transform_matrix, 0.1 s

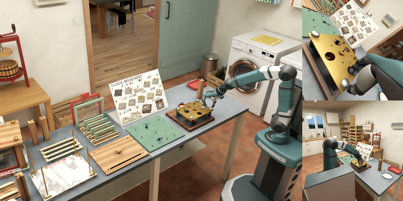R 266 -428 108, -1 0 -100, 42 -91 -1, 33, tips 4 21 123, 21 70 125, 4 70 126. Base. Camera 1504 782 1186, -45 -72 -53, -86 51 3
matrix: 0.909 0.416 -0.008 0.266 0.417 -0.909 0.002 -0.428 -0.006 -0.005 -1.000 0.108; gripper: 0.033; thumb: 0.004 0.021 0.123; index: 0.021 0.070 0.125; middle: 0.004 0.070 0.126
base: 0.000 0.000 0.000

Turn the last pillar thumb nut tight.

matrix: 0.888 0.459 -0.008 0.287 0.459 -0.888 0.003 -0.413 -0.005 -0.006 -1.000 0.108; gripper: 0.032; thumb: 0.016 0.024 0.124; middle: 0.004 0.070 0.125
base: 0.000 0.000 -0.001
